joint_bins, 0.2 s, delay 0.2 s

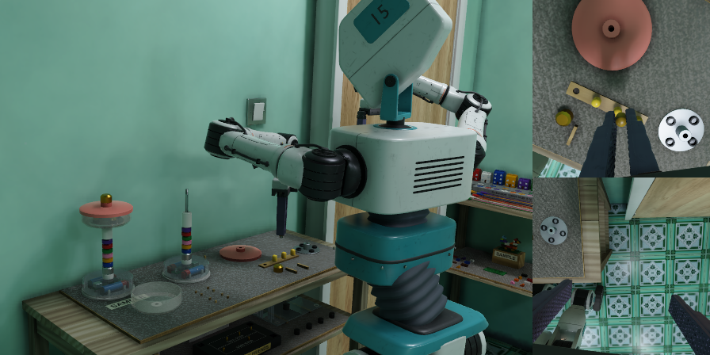R joints 122 58 -93 98 -69 111 -137, 420 -320 317, 0 0 -100, 0 -100 0, 128. L joints 97 13 -102 87 -82 81 -64, 462 16 98, 0 1 -100, 69 -73 -1, 13. Torso joints 363. Base. Camera -855 1059 621, 78 -58 -21, -59 -81 3

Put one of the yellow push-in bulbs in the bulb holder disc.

128 128 128 128 128 128 128 255 121 106 126 100 127 125 160 0 128 128 128 128
